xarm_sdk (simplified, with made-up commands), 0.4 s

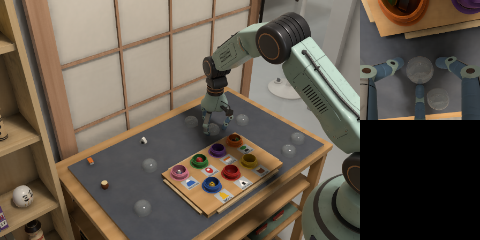R -69 -577 35, 0 0 -100, 78 -63 0, 63, tips 0 -40 146, 34 20 147, -34 20 147. Base. Camera 727 209 861, -51 -63 -58, -78 63 0
arm.set_servo_cartesian([-69.2, -577.4, 34.9, 179.9, 0.1, 51.1])
arm.set_gripper_position(378)
arm.move_thumb(0.0, -40.0, 146.4)
arm.move_index(34.2, 19.6, 146.6)
arm.move_middle(-34.2, 19.6, 146.9)
base.move(0.0, 0.0, 0.0)

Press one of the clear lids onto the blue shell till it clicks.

arm.set_servo_cartesian([-69.4, -577.2, 30.3, 179.9, 0.1, 51.1])
arm.set_gripper_position(322)
arm.move_thumb(0.0, -35.0, 146.4)
arm.move_index(30.2, 17.6, 146.6)
arm.move_middle(-29.2, 16.6, 146.9)
